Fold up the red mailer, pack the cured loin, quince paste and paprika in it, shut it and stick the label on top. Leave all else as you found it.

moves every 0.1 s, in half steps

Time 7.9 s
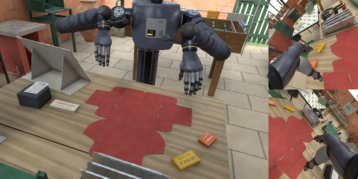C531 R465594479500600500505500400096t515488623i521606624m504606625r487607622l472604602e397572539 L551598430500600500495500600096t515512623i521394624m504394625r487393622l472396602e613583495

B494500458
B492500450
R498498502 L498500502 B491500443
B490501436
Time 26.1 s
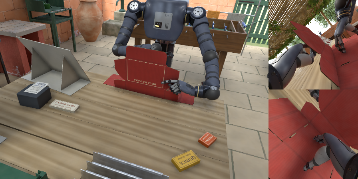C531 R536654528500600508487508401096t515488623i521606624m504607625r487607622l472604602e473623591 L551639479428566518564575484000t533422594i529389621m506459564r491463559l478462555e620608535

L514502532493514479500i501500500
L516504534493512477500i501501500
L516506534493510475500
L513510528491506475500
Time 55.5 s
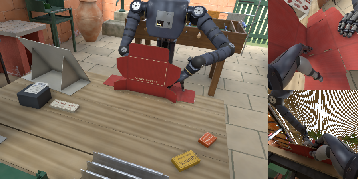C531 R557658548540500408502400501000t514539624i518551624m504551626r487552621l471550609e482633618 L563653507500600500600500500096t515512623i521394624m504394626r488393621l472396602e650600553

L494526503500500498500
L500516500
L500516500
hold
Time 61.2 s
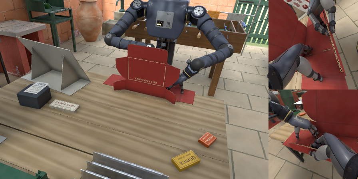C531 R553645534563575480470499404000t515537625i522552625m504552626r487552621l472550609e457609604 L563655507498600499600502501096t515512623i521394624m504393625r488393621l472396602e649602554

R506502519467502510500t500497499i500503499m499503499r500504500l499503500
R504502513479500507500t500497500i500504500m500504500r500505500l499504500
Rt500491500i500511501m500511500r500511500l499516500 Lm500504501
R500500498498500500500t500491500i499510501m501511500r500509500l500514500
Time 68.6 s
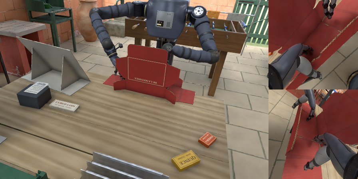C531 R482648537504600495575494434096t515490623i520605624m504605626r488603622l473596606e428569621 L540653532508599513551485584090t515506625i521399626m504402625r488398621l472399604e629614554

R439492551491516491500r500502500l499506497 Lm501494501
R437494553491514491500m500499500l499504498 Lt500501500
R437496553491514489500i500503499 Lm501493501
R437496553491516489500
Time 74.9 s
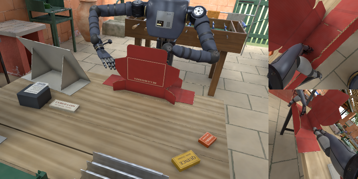C531 R458646555514597481558476422028t556604574i527641600m505653602r483644598l461621588e422571651 L540653532508599512551486585091t515504625i521399626m504398625r488398621l472399604e629614554

R478534417502492500500
R478538415502494500500i500501499
R478534417502494502500
R476534418502494502500
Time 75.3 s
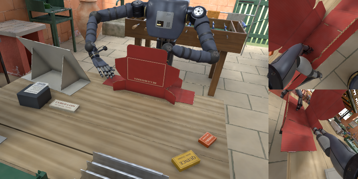C531 R453653537515597483563478425029t555604574i527643597m505653602r483644598l460620588e426579633 L540653532508599512551486585090t516504625i521399626m504399625r488398621l472399604e629614554

R482534419502494502500e537532414
R487530422501494504500e543526413
R498522431501492504500e544522421 Lt499500500m501498500
R513520441502492502500e545518429
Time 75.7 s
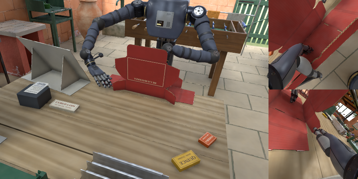C531 R450659523514598485567479428029t555604574i527643597m505653602r483644598l460620588e435586614 L540653532508599512551486585090t516504625i521399626m504399625r488398621l472399604e629614554

R523514446501492504500
R530508453503492504500
R519504496501492504500 Lm500499501
R497502554500492502500
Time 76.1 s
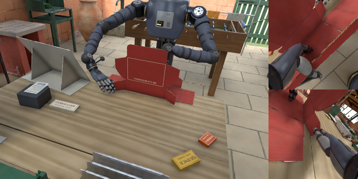C531 R456661514513598488572483433029t555604574i527643597m505653602r483644598l460620588e442588604 L540653532508599512551486585090t515504625i521399626m505399625r488398621l472399604e629614554

R492504578500494500500
R508504567
R520504553e470484551 Lm500499502
R522504549 Lm501499502
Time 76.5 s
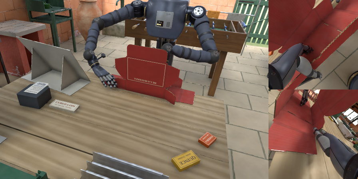C531 R457661529513598488574483435029t555604574i526643597m505653602r483644598l460620588e433585619 L540653532508599512551486585090t515504625i521399626m504399625r488398621l472399604e629614554

R536500549
R555498547
R572492541504498502500i501500500
R582490540507496507500i502501499e490458499
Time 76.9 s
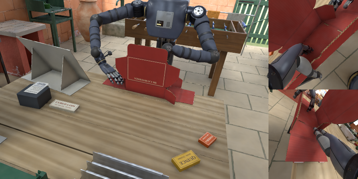C531 R468661539512599489574484435029t555604574i525643597m505653602r483644598l460621588e428581626 L540653532508599512551486585090t515504625i521399626m504399625r488398621l472399604e629614554

R584486520509494511500i503501499
R583486494511494511500
R574492475513494512500i500499500
R561498465511492511500m500501499e538470418
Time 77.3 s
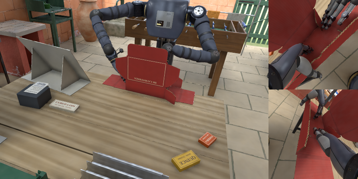C531 R486658541504600497578495437029t555604574i528644597m504653603r483644598l460621588e431572615 L540653532508599512551486585090t515504625i521399626m504399626r488398621l472399604e629613554

R555508464507494509500i499500500
R551516466
R535516474
R514510486 Lt500499500m500499500
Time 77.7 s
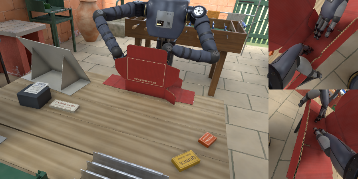C531 R496660534500600500579501439030t555604574i527644596m504654602r483644598l460621588e439570602 L540653532508599512551486585090t515504625i521399626m504399626r488398621l472399604e629613554

R486500502498500498500
R461490521497500496500l500502497
R446486530495500493500l499502496
R444486531497500494500r500500501l499503496
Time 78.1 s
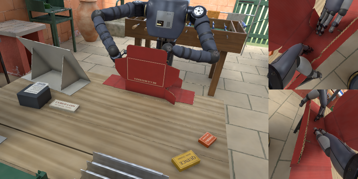C531 R491659537502600498580498439030t555604574i527644596m504654602r483644598l461621588e434572610 L540653532508599512551486585090t515503624i521399626m504399625r488398621l472399604e629613554

R432492528497498494500l499502497e468514567
R420498524493494491500r499500500e474526565
R420504508493494489500l500502497e486532549 Lm500499502
R429510487495496491500e499532522
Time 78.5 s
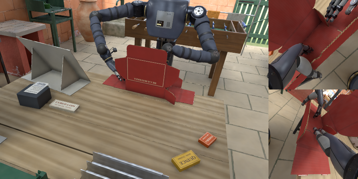C531 R474657542509599493581489442030t555604574i527644597m504654602r482644598l460621588e428577624 L540653532508599512551486585090t515503624i521399626m504398625r488398621l472399604e629613554

R456510482497498496500r500501499e503522504 Lt501500501
R485506490e500504500
Re500500498 Lm501499501
Lt500499500
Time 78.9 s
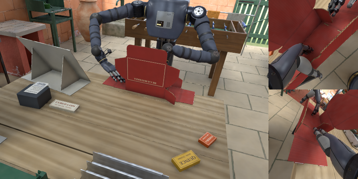C531 R468658540511599492581486443030t555604574i527644597m504654602r482645597l461621588e428579625 L540653532507599512552486585091t516504625i521399626m504399625r488398621l472399604e629614554

hold
R498502498
R481488490499500496500
R456468480497498494500
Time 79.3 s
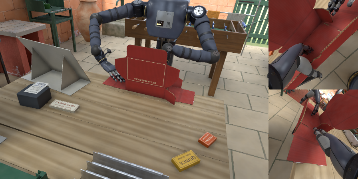C531 R467657540512599491581485443030t555604574i527644597m504654602r482645597l461621588e429579625 L540653532508599512551486585090t516504625i521399626m504399625r488398621l472399604e629613554

R445456471495496491500
R446454461495496489500
R452454450495496489500
R457452436495494491500e525496447
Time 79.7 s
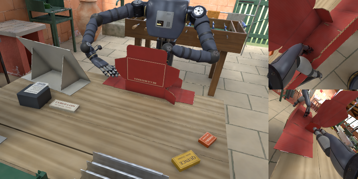C531 R455647532520597487581476447030t555604574i527644597m504654602r482645597l461621587e430580621 L540653532508599512551486585090t516504625i521399626m504399625r488398621l472399604e629613554

R470452430495496491500e532500437 Lt499499500
R489458428495496493500e539504430
R514472439497498496500e535504442 L504514502m500499501
R538480450498500498500
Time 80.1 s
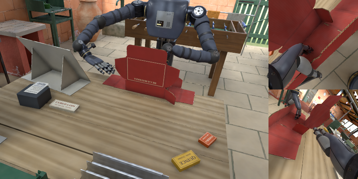C531 R453637517526595484581470450030t555604574i527644597m504654602r482645597l461621587e438580607 L540653532508599512551486585089t515503625i521399626m504399625r488398621l472399604e629613554

R539490481
R525498513500500500500
R512502530
R510502533
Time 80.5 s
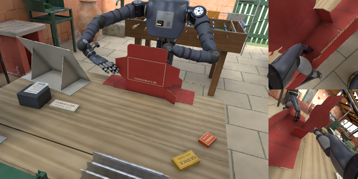C531 R459636518526595484581469450030t555604574i527644596m504654602r482645597l461622587e436580610 L540653532508599512551486585089t515503625i521399626m504399625r488398621l472399604e629613554

R488504535
R453508537
R448516544502502502500e479496540 Lm500500501
R467524556503504504500e473492553
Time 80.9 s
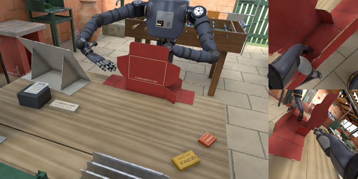C531 R454637525526595484581470450030t555604574i527644596m504654602r482645597l461622587e431580618 L540653532508599512552486585089t515503625i521399626m504398625r488398621l472399604e629614554

R490530567503504504500e472494563
R503534575503504504500 Lt501500500
R509536578505504505500
R509536578505506505500
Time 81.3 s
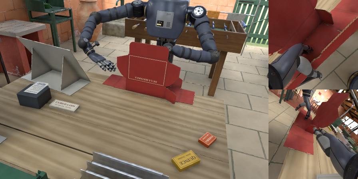C531 R452645543521597486580475446030t555604574i527644596m504654602r482645597l461622587e426579634 L540653532508599512552486585090t516504625i521399626m504398625r488398621l472399604e629614554

R509536578505506507500
R511536578503504506500
R515534576503504504500
R519532575505504505500e495482556
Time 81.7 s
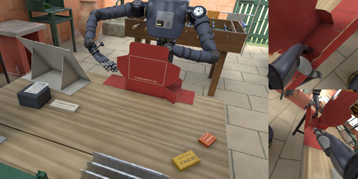C531 R455652561516598488579480442030t555604574i527644597m504654602r482645597l461622587e423577649 L540653532508599512552486585090t516504625i521399626m504399625r488398621l472399604e629614554

R531526572503504504500e496476550
R546520570504502502500 Lt499500500
R556516571504500502500
R562512570
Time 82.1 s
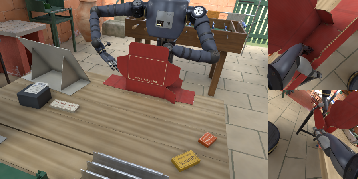C531 R462657575513599490579484440030t555604574i527644596m504654602r482645597l461622587e423572660 L540653532508599512552486585090t516504625i521399626m504398625r488398621l472399604e629614554

R566510567502500502500
R568512567
R558508533502500500500
R546502486 Lm500501502
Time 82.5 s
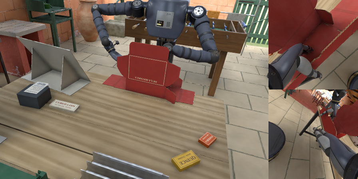C531 R478659590511599491579486440030t555604574i527644597m504654602r482645597l461622586e424571665 L540653532508599512551486585090t515504625i521399626m504398625r488398621l472399604e629614554

R540500457
R538502452
R507496440503494504500
R467486423507486511500e500506436 Lt500499500
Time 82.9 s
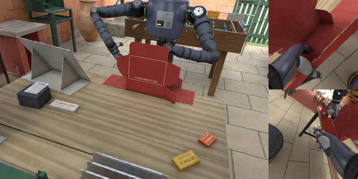C531 R484659580510599493580488441030t555604574i527644597m504654602r482645597l461622586e423575655 L540653532508599512552486585090t515504625i521399626m504399626r488398621l472399604e629614554

R463484439507488509500e500498452
R483492472l499501499 Lm501501501
hold
Rl498501498
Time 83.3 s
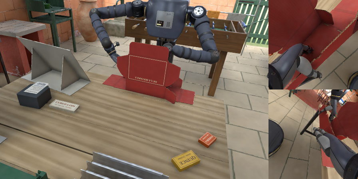C531 R479657572506600496584493445030t555604574i527644597m504654602r482645597l461623586e423575648 L540653532508599512551486585089t515503625i521399626m504399626r488398621l472399604e629614554

hold
R498502498l498501498
R495498491500498504500 Lm500500501
R484486468501494510500
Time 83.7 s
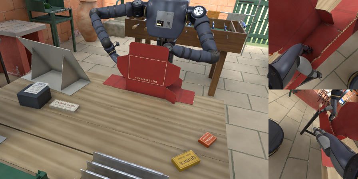C531 R479656572505600496584494446030t555604574i527644597m504654602r482645597l461621587e423575648 L540653532508599512551486585089t515503625i521399626m504399626r488398621l472399604e629614554

R474474446504490517500l498502496
R469470438504488519500l499503496 Lt500502500m500501500
R475472439502486520500l500502497 Lt500504500
R491474444502486520500r498501499e509488441 Lt500504500
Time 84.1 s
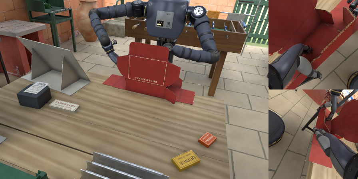C531 R472650560492600497589506454029t555604574i527644597m505653603r483645598l460622587e424574638 L540653532508599512551486585092t515506625i521399626m504399625r488398621l472399604e629614554

R506474448502486520500l500502497e512482437
R514474451499486522500 Lt500501500
R518476454500486520500 Lm500501502
R525482459502486518500m499502498
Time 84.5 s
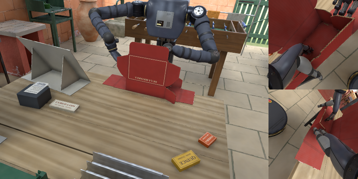C531 R474645551478598496591519463029t555604574i527644597m505652603r482645597l460622587e427571624 L540653532508599512552486584095t515509624i521399626m504398624r488398621l472399604e629613554

R533486462502486516500 Lt500499500
R537488464500486514500m499502497
R538490468501486512500m499502497
R545492479503488510500m500499500
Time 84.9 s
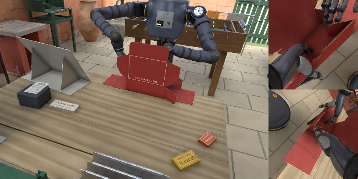C531 R481642542466594494592531475030t555604574i527643598m504654601r482645597l460622587e432569612 L540653532508599512552486585094t515508624i521399626m504399625r488398621l472399604e629613554

R547494494503492508500 Lt499499501
R541498511
R530500520
R516502516i501502498e498492502 Lm500501502
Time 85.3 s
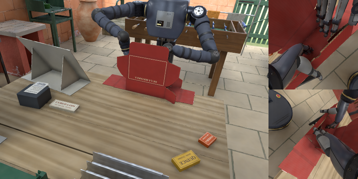C531 R490641544463593494591535478029t555604574i526643598m504653602r482645597l460622587e435569607 L540653532508599512552486584095t515509624i521399626m504398625r488398621l472399604e629613554

R495502505 Lt500498501
R459504487499502496500
R432508482497508492500i502501498
R437512502499512488500 Lm500501501
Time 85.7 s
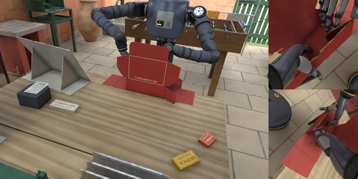C531 R483641543466594494591532475030t555604574i527644596m504653602r482645597l460622587e433569611 L540653532507599512552486585094t515507624i521399626m504399626r488398621l472399604e629614554

R455512523500512486500i501500500 Lt500496501i500502500r500505500l500504502
R464514532500512486500i500499501 Lt500494502i500503501m500501500
R468514530500514486500 Lt500496501
R474518527500514482500m500499502 Lr500502500l500502501
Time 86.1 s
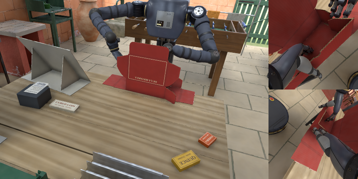C531 R474644549476597496591522466030t555604574i527644596m504653602r482645597l460622586e428571623 L540653532508599512552486585089t515504625i521401626m504398625r488403621l472402606e629614554

R481520526500512480500m500500501l500501498 Lt500499500
R483520526500510480500l500502497
R486518529498512480500m500501499l500502498 Lm500501501
R492516535494516481500l500503496 Lt500501500
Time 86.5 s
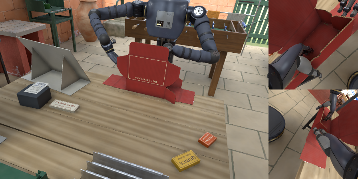C531 R472648555489599497591509458029t555604574i527644596m504653602r482645597l460622587e425574634 L540653532508599512552486584087t515503625i521402626m504399625r488404621l472403606e629614554

R497514542492520481500 Lt500502500i500500499r500501500
R499512544490520481500 Li500499499
R498512546488520480500l499501498
R500512546488520480500l499501498
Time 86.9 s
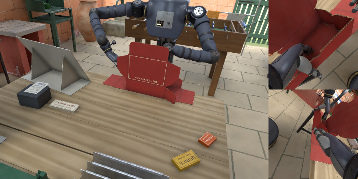C531 R471651565504599489582490444030t555604574i527644596m504654602r482645597l461622586e423574649 L540653532508599512552486584090t515505625i521401626m504398624r488405621l472404606e629614554

R500512546491520479500 Lt500501500
R501512544491520479500l500502497
R501512544490520481500
R501512544490520481500
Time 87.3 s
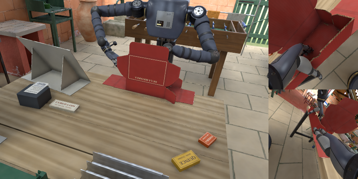C531 R472653574516597481572475435030t555604574i527644596m504654602r482645597l460622587e424573663 L540653532508599512552486584091t515506625i521401626m504398624r488405621l472404606e629614554

R499512540492518483500
R497508522495512491500
hold
hold
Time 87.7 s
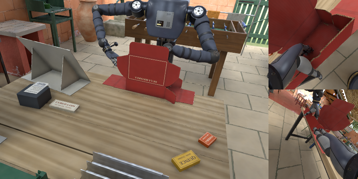C531 R472654581522594474561466429030t555604574i527644596m504654602r482645597l461622587e424572669 L540653532508599512552486584092t515506625i521401626m504398624r488405621l472404606e629614554

hold
hold
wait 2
R500498500
hold
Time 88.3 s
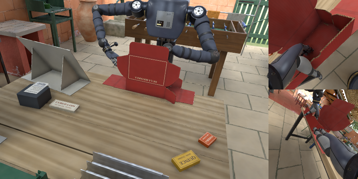C531 R472654581522594474561466429030t555604574i527644596m504654602r482645597l461622587e424571669 L540653532508599512552486584092t515506625i521401626m504398624r488405621l472404606e629614554

R500500498 Li500499500
hold
hold
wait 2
Re503508508
